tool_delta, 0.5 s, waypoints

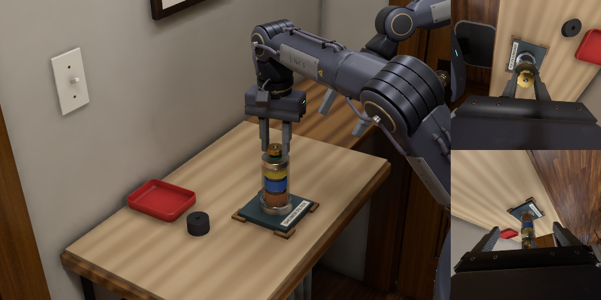R 216 574 1110, -49 83 -24, 44 0 -90, 110. L 74 591 1038, 0 100 0, -91 0 41, 32. Camera 1627, -2 50 87, 100 5 0

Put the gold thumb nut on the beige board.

R500500500500500500500 L500499500500500370496
